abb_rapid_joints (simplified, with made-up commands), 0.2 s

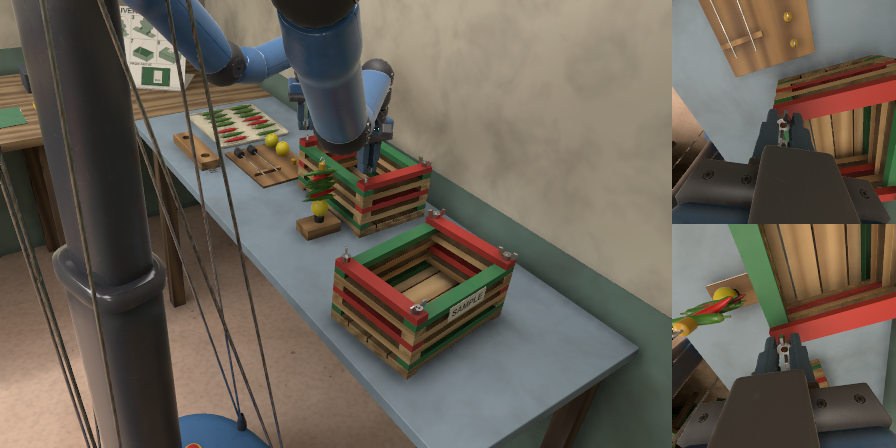R joints -26 33 62 0 -95 -42, 570 26 191, 0 -1 -100, 93 -37 0, 17. L joints 8 36 57 0 -93 41, 637 291 193, 0 0 -100, 75 -66 0, 17. Torso joints 845. Base. Camera -461 -700 843, 66 52 -55, 65 -76 7
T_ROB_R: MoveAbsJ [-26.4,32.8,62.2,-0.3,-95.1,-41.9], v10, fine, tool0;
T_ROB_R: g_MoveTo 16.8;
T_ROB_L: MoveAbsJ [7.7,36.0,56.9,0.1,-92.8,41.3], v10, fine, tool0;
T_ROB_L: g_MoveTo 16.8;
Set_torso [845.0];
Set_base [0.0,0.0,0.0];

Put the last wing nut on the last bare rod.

T_ROB_R: MoveAbsJ [-26.3,32.2,62.8,-0.3,-95.2,-41.9], v20, fine, tool0;
T_ROB_R: g_MoveTo 0.0;
T_ROB_L: MoveAbsJ [7.4,35.6,57.2,0.1,-92.8,41.6], v20, fine, tool0;
T_ROB_L: g_MoveTo 0.0;
Set_base [-0.1,-0.1,0.0];
